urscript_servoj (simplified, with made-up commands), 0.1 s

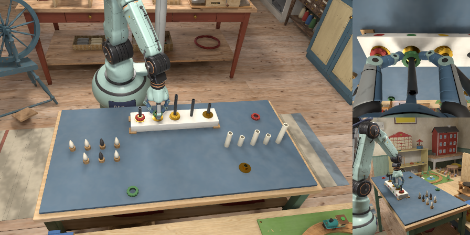R joints -28 1 127 -7 41 -27, 297 164 84, 1 1 -100, 50 87 2, 37, tips 0 -27 146, 23 13 146, -22 13 146. Torso joints 162. Base. Camera 1187 59 913, -71 15 -69, 15 99 6
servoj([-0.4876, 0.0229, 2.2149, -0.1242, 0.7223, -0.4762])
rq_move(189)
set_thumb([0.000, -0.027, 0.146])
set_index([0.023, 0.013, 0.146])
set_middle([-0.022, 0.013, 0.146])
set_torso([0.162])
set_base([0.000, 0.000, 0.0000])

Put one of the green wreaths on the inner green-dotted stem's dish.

servoj([-0.4867, 0.0328, 2.2202, -0.1263, 0.7071, -0.4740])
rq_move(216)
set_thumb([0.000, -0.018, 0.142])
set_index([0.010, 0.006, 0.140])
set_middle([-0.010, 0.007, 0.141])
